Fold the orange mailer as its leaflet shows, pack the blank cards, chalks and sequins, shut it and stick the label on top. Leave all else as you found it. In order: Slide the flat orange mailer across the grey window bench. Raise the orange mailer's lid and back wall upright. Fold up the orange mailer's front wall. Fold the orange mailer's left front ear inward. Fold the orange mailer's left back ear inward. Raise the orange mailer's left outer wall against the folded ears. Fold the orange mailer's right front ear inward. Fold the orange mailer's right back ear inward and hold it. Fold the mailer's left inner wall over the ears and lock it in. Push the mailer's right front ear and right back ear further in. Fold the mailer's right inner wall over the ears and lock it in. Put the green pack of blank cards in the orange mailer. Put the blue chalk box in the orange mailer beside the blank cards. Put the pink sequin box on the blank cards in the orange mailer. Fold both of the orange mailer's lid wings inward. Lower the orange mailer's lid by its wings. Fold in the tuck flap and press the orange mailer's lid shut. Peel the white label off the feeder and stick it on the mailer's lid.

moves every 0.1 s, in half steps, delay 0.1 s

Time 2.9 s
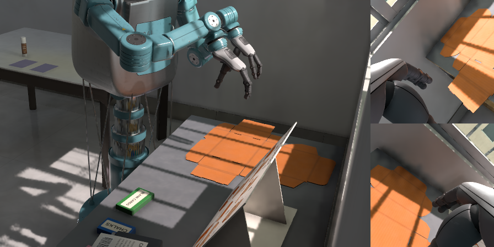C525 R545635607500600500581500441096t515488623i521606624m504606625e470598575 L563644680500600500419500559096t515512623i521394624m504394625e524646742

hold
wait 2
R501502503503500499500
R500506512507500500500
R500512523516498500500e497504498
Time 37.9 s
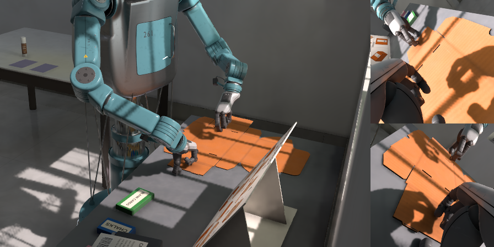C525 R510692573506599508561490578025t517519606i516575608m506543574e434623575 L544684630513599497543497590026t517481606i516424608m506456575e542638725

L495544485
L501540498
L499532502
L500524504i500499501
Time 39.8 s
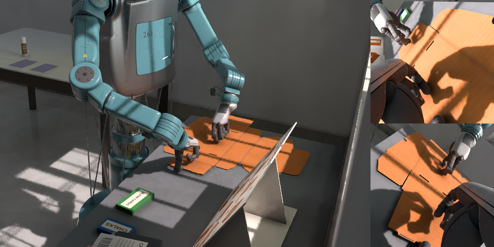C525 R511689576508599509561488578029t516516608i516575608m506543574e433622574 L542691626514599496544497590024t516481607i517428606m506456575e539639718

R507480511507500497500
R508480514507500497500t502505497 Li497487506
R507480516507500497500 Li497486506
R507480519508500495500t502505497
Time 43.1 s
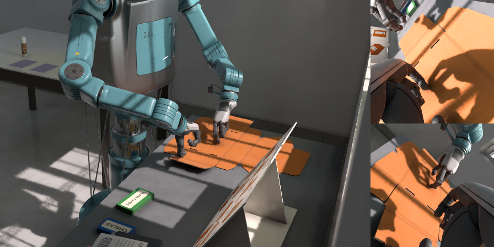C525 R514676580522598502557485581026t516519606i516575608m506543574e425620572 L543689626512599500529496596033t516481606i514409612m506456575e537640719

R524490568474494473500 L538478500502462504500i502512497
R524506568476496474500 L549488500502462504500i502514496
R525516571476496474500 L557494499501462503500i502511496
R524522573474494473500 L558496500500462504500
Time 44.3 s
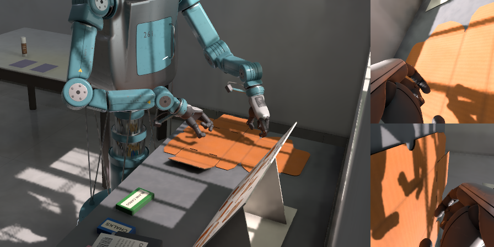C525 R531685621569562463544504590026t516519606i516575608m506543574e421642596 L576683626498600506450494586026t516482606i516424607m506456575e540637712

R502548508 L555494498501462503500
R501538503 L557496499500462504500
R498522499500500500500 L557494499500462504500
L558496500501462503500
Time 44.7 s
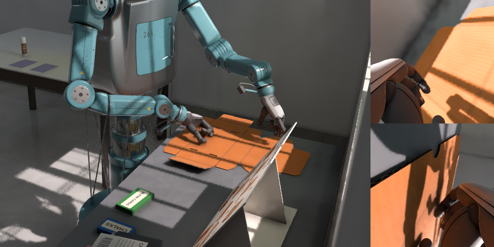C525 R532690623571559462544504590025t516519606i517574606m506543574e422643599 L587682626493600505429492569026t516482606i516424607m506456575e542633706

R495520497 L559494499501462503500
Ri499503502 L557494499500462504500
L555498498500462504500
Ri499503503 L549506500501466503500
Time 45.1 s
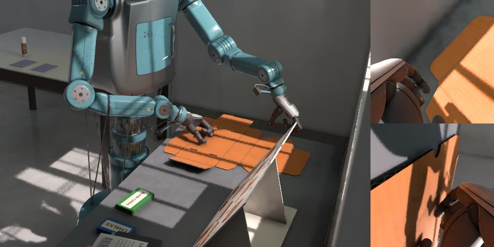C525 R532690623571559463544503590025t516519606i517574606m506543574e422643599 L599681626489599502413489547026t516482606i516424607m506456575e544627698

L533530499501478503500
Ri499504503 L516552500500490500500
Ri499504503 L507554500
Ri499505503 L503540499
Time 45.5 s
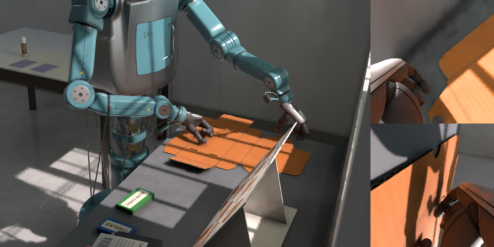C525 R532690623572559463544503590025t516519606i517574606m506543574e422643599 L603689626487599502408488538026t516482606i516424607m506456575e545622692

L501522498
Ri499505504
Ri499505504
Ri499506504
hold
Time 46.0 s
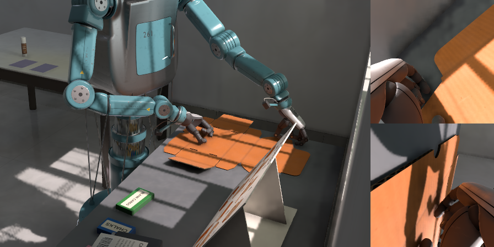C525 R532690623572559463544503590025t516519606i516574607m506543574e422643599 L603691626488599501408488538026t516482606i516425607m506456575e544621690

hold
hold
Ri499507504 L503504499
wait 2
Ri499507504 L496502500i499500501
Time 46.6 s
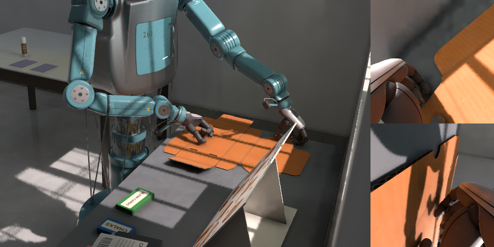C525 R532690623572559463544503590025t516519606i516574607m506543574e422643598 L603692626488599501408488538026t516482606i517425607m506456575e544620690

Ri499508504 L487502499
L484502500
L486502501
L489500503
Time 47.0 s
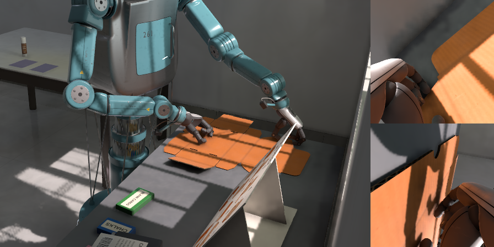C525 R532690623572559463544503590025t516519606i516574607m506543574e422643598 L601691626488599501408489538027t516481606i516423608m506456575e543624693

L492498502499498502500i500502500
Ri499509503 L495494501
L496488500i501506499
L495480501499500502500i501507498
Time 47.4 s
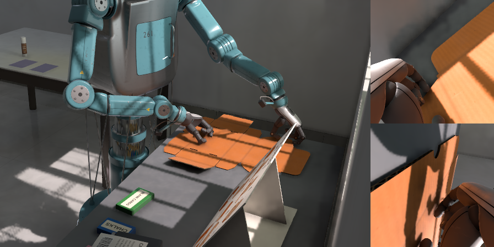C525 R532690623572559463544503590025t516519606i516575607m506543574e422643598 L600689626488599500408488537028t516481606i515420609m506456575e542626694

Ri499509504 L492470502496500502500i501508498
L485462505493502503500i501509497
L480456509490504505500i501510497
L471450513483508508500i502512496e501528557
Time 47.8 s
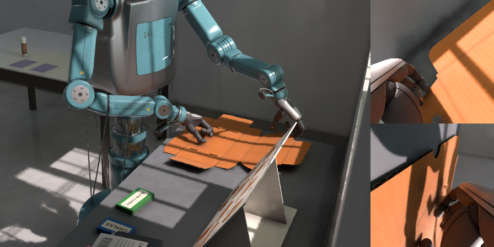C525 R532690623572559463544503590025t516519606i516575607m506543574e422643598 L598681627487599496408489538029t516482606i515418609m506456575e542629700

L461448521475512510500i502514496e509528578
Ri499510504 L447452526473516514500i502515496e509528590
L438460528475518515500i502516496e498526581
L454478519484514511500i502515496
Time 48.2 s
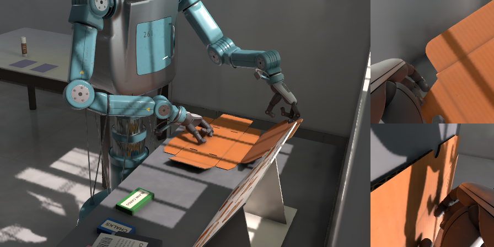C525 R532690623572559463544503590025t516519606i516575607m506543574e422643598 L591668631480596479412492548026t516482606i516424606m506456575e544635716

L476504504
L508530486511498502500i501507501
Ri499510505 L532548475522492495500i500502503e517476449
L539556474527488493500i499500504e517468440
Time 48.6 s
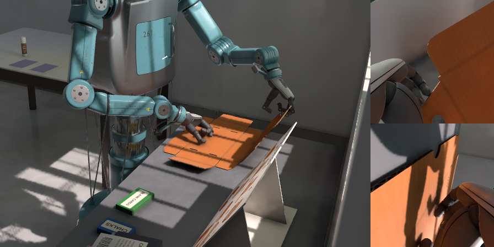C525 R532690623572559463544503590026t516519606i516575607m506543574e422643598 L593670630481596481412492546022t516481607i518433602m506456575e545633714

L536554487527490493500i499498506
L530542516521492496500i499499505
L524526545514496497500i499500503
Ri499510504 L510516565508498498500i500500501
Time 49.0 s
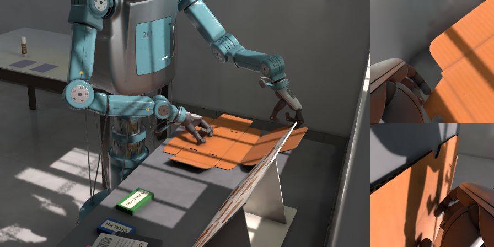C525 R532690623572559463544503590026t516519606i516575608m506543574e422643598 L600677633485599494409488540024t516481607i517428609m506456575e547629709

L494510567i500498500
L492506544i500497499
hold
Li500498499
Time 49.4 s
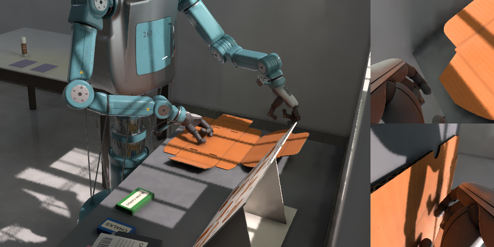C525 R532690623572559463544503590026t516519606i516575608m506543574e422643598 L599678643486599496409489539025t516481606i516426608m506456575e547633718

hold
L503502499
L501500503492498505500t500505503i499495503
L498498508482494515500t499510510i498489511
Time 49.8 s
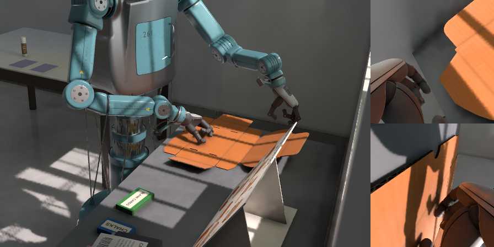C525 R532690623572559463544503590026t516519606i516575608m506543574e422643598 L598678642485599494409488539027t516482607i516424609m506456575e547633718

L494496513473492521500t499512515i499488517
L492496514469490523500t500509513i500493512
L490496513469490523500t501506507i501496505
L493496512469490523500t501502503
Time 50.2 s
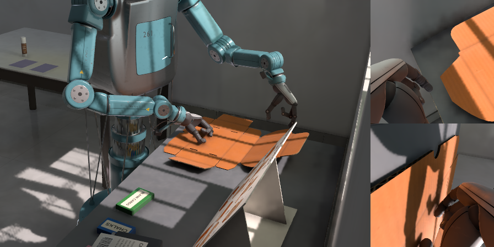C525 R532690623572559463544503590026t516519606i516575608m506543574e422642598 L596677644471592473409481536047t516496623i515411625m506456575e544636725

L493496512469492523500
L492496514469492523500t500501500
L490496513469492523500t499501500
L490498513471490525500
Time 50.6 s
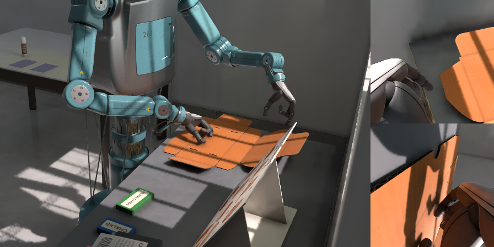C525 R532690623572559463544503590026t516519606i516575608m506543574e422642598 L593675646459577452410474535049t516497624i515409625m506456575e541638730

L491498511471490525500
L491498511469492523500
L491500511469492523500
L489502510469490523500
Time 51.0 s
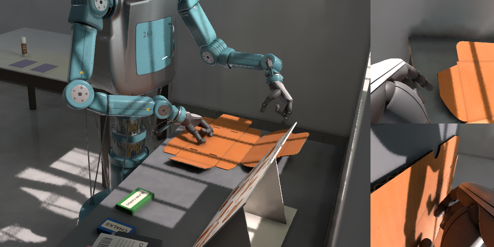C525 R532690623572559463544503590026t516519606i516575608m506543574e422642598 L591673648451557435413466536049t515497624i515409625m506456575e536641734

L490502508469490523500
L491504506469492523500
L490518501476494520500
L486542492486496512500
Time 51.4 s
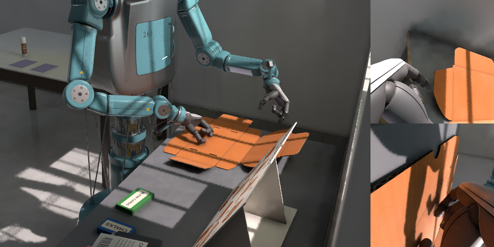C525 R532690623572559463544503590026t516519606i516575608m506543574e422642598 L588673649448534422417460539049t515497624i515409625m506456575e532644734

L487546487
hold
L501508498
hold
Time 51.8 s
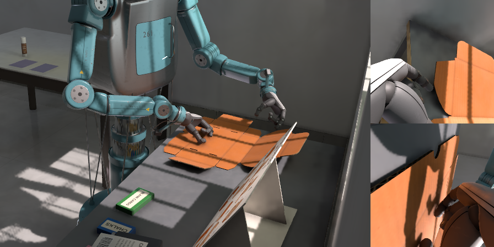C525 R532690623572559463544503590026t516519606i516575608m506543574e422643598 L586679647447531421417460539049t515497624i515409625m506456575e530645732

L503502499
hold
Ri500510503
L499514495
L495532485
L489536472
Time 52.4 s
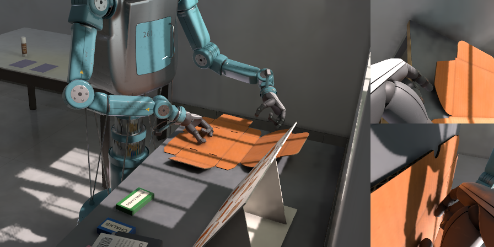C525 R532690623572559463544503590026t516519606i516576607m506543574e422643598 L586681647447532421417460539049t515497624i515409625m506456575e530645731

L483522459
L480508453e495502481
L477502449e499500486
Ri500509504 L483492459501504503500e512494491
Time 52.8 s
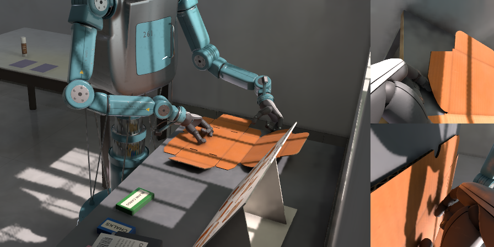C525 R532690623572559463544503590026t516519606i516576607m506543574e422643598 L582684638447532421417460539049t515497624i515409625m506456575e529645726

L491476473501514510500
L487472494502518513500
L471482508500514512500
Ri500507504 L457484516498512508500
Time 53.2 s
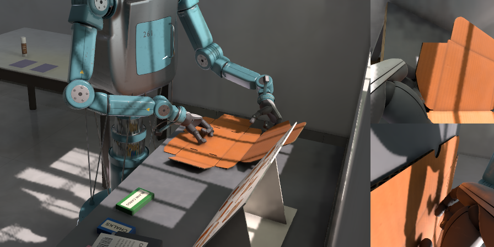C525 R532690623572559463544503590027t516519606i516577608m506543574e422643598 L578680635439529426423454545049t515497624i515409625m507456575e532643727

Ri500506504 L455474520496516500500i500501501m500501499
L459466522494524491500
L460466523493530484500i499509502
Ri500506503 L459472522494532480500i499514502
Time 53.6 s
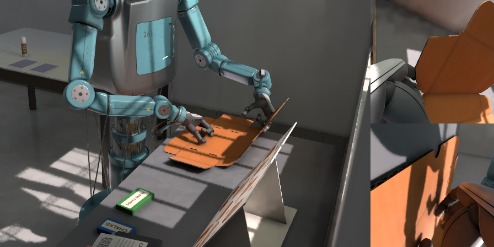C525 R532690623572559463544503590027t516519606i516577608m506543574e422643598 L570674639432528433428458555054t515497624i516399624m506457574e531644733

Ri500505503 L457482521493530477500i499516502
L454492521492528474500i499518502m500499501
L454500521493526473500i499518502
L454508521493522470500i498516501
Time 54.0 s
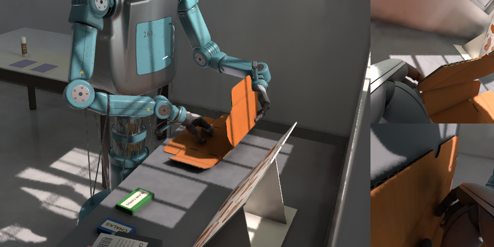C525 R532690623572559463544503590027t516519606i516577608m506543574e422643598 L563669644427538443433476570050t515497624i517407625m507457574e529645738

Ri500504503 L457516521491520469500m499500500
L455524524490518470500i497507500
L450530528488514469500i497503500
Ri500503503 L448538527487512471500i498500500
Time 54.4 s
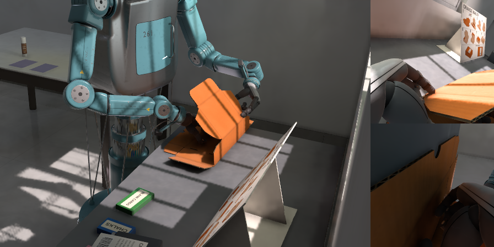C525 R532690623572559463544503590027t516519606i516577608m506543574e422643599 L554671649430550449439497579045t515497624i516418626m506456574e521646745

Ri501503503 L452548522486508477500i498498500m501500500
L466544514489506484500i498497499
Ri501503502 L480530506i499497499
Ri501503502 Li499499500
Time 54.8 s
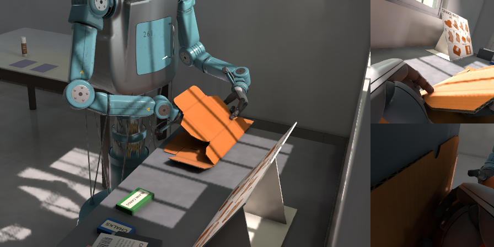C525 R532690623572559463544503590026t516519606i516576608m506543574e422643599 L546678653437555446444515581048t515497624i514412625m506456574e514648748

Ri501502502
hold
hold
Li499503500
hold
Ri501501502 Li500504500
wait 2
Li499505501
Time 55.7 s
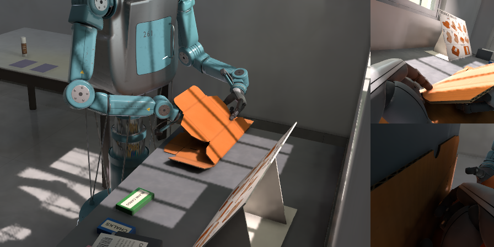C525 R532690623572559463544503590026t516519606i516576608m506543574e422643599 L546678653437555446444515581049t515497624i515409625m507456574e514648748

hold
Ri501501502
Li499505501
hold
hold
Li499505501
Ri501500502
L497512498503502502500i499506501
Li499506500
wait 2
Ri501500501
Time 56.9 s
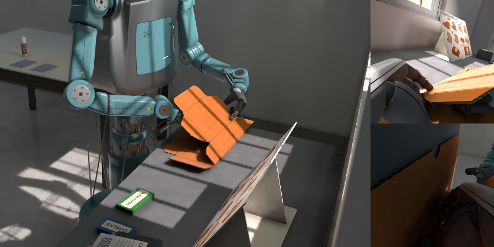C525 R532690623572559463544503590026t516519606i516576608m506543574e422643599 L546678653436555446444515581049t515497624i515410625m507456574e514648748

L509498494509500508500
L533474485517498518500
L554462477521494527500
L559468475519490530500i499501500
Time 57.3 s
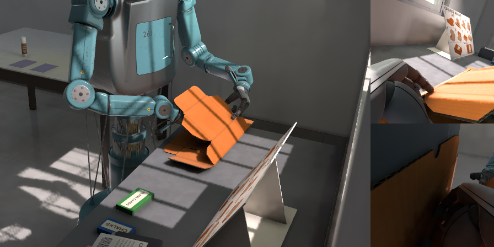C525 R532690623572559463544503590026t516519606i516576607m506543574e422643599 L551673650432552449441502581047t515497624i515414626m507456574e521647745

L550482476515488533500i500499500
Ri501500502 L540490477514486532500i500498500
L535498477513484533500i500498500
L537504478513482533500i500498500
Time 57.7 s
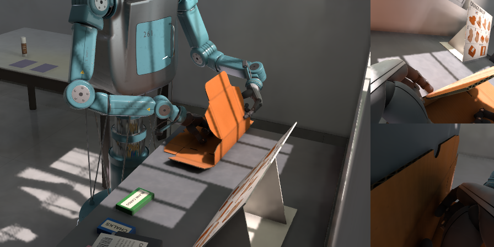C525 R532690623572559463544503590026t516519606i516576607m506543574e422643599 L560670645426541447436479574048t515497624i514412626m507456574e529645739

L545508488510480530500i501498500
L557510502508478526500i501498500
L551508508506482518500
L529504506502490508500
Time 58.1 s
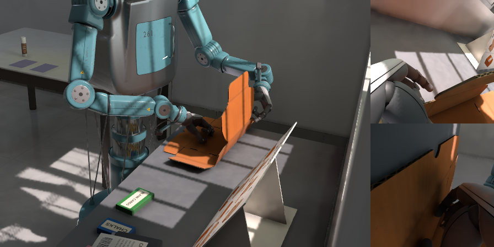C525 R532690623572559463544503590026t516519606i516575607m506543574e422643599 L570671645427530439432463563049t515497624i515410626m507456574e533643735

Ri501500502
hold
hold
hold
R495496492 L513500524t500499499i500501498
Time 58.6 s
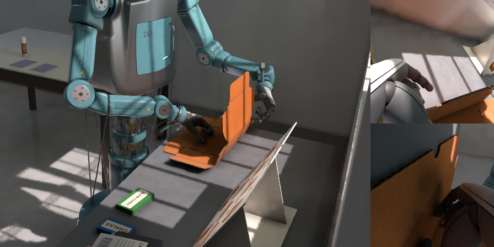C525 R532690623572559463544503590026t516519606i516575607m506543574e422643599 L571671645427530438431462562049t515497624i515410626m507456574e533643735

R495474492500502504500 L524496550t501495494i500507490
R501460491513508501500 L525494559501502498500t501489486i501511482
R502460492526514499500i500499499 L514494553501506494500t501489484i501510485
R502466489533516499500i499500498 L505494543502508492500t500492488i500502492
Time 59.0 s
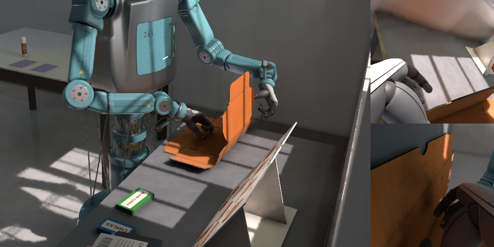C525 R532684622569562464547498588026t516519606i517576609m506543574e420642597 L575670654427531439432463563034t516487615i516421612m507456574e535641741

R503468488536516498500 L494494534503512488500i500503498
R504468486536516498500 L481492524502514485500t499501500i500501499
R505468489536516498500 L470492515503516483500t500498500i501506499m500500499
R503470488536516498500 L464492509504518482500t500499499i500501500m499500500
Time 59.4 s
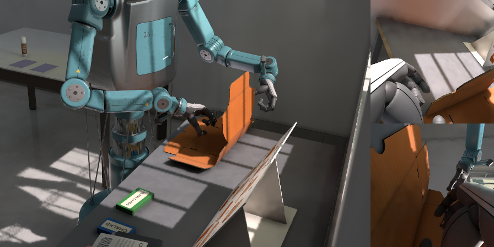C525 R532678620566570473557476579026t516519606i516575607m506543574e419641596 L573669661426539445434468568028t516483607i516424607m507456574e534641747

R503470488534516497500 L463492508505518480500
R503470488534516497500e487506513 L464492509505518480500
R503470490536518498500e488508516 L464492509504518482500
R502470489536518498500e489506514 L465492507503518480500
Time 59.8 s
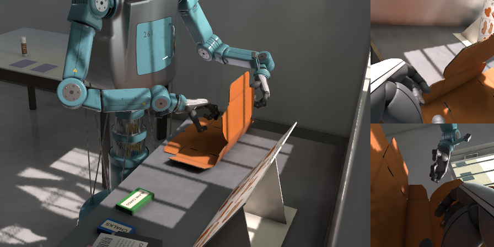C525 R533672618565575484565457563026t516519606i516576607m506543574e416642598 L565668663426551457439475575026t516481606i516425607m506456574e533640751

R503470488534516497500e490506513 L464494506503518480500
R503470488534516497500e491508515 L463496503504518482500m501500500
R503470488536516498500e493508519 L463496499504516482500
R503470488536516498500e494508522 L463498496504514479500
